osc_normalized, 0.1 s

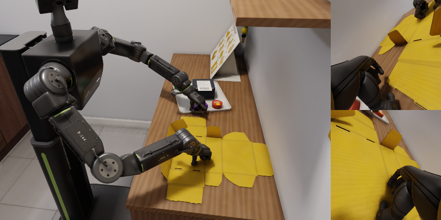R 552 -54 -2, 2 -1 -100, 69 73 0, 21, tips 11 16 89, 14 62 89, 5 36 61, -8 34 54, -18 33 49. L 539 257 26, 18 -11 -98, -83 51 -21, 28, tips 13 -11 90, 13 -68 91, 5 -36 62, -8 -34 56, -18 -33 50. Base. Camera 526 -858 801, -12 82 -56, 99 13 -2

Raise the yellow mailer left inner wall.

[0.000, 0.000, 0.000, 0.000, 0.000, 0.000, 0.39, 0.000, 0.000, 0.000, 0.000, 0.000, 0.000, 0.000, 0.000, 0.000, 0.000, 0.000, 0.000, 0.000, 0.000, 0.000, 0.043, -0.003, -0.030, 0.000, 0.000, 0.000, 0.30, 0.000, 0.000, 0.000, 0.000, 0.000, 0.000, 0.000, 0.000, 0.000, 0.000, 0.000, 0.000, 0.000, 0.000, 0.000, 0.000, 0.000, 0.000]
